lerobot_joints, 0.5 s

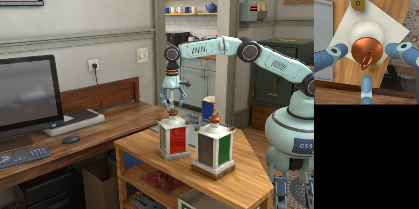R joints 83 55 41 8 84 -21, 85 -669 254, 0 1 -100, 46 -89 -1, 59, tips 0 -37 147, 33 19 147, -32 19 147. Torso joints 272. Base. Camera 1470 -620 693, -95 -9 -30, -8 100 -3
{"j1.pos": 82.5, "j2.pos": 55.4, "j3.pos": 40.6, "j4.pos": 8.0, "j5.pos": 83.5, "j6.pos": -20.8, "grip.pos": 41, "thumb_x.pos": 0.0, "thumb_y.pos": -37.4, "thumb_z.pos": 146.8, "index_x.pos": 32.7, "index_y.pos": 18.6, "index_z.pos": 147.0, "middle_x.pos": -32.2, "middle_y.pos": 18.6, "middle_z.pos": 146.6, "t1.pos": 271.7, "forward.pos": 0.0, "left.pos": 0.0, "turn_left.pos": 0.0}

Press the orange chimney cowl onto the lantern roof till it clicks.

{"j1.pos": 83.3, "j2.pos": 39.4, "j3.pos": 63.8, "j4.pos": 9.0, "j5.pos": 68.6, "j6.pos": -22.6, "grip.pos": 41, "thumb_x.pos": 0.0, "thumb_y.pos": -37.4, "thumb_z.pos": 146.7, "index_x.pos": 32.6, "index_y.pos": 18.7, "index_z.pos": 146.9, "middle_x.pos": -32.3, "middle_y.pos": 18.1, "middle_z.pos": 146.6, "t1.pos": 271.8, "forward.pos": -0.1, "left.pos": 0.2, "turn_left.pos": 0.0}
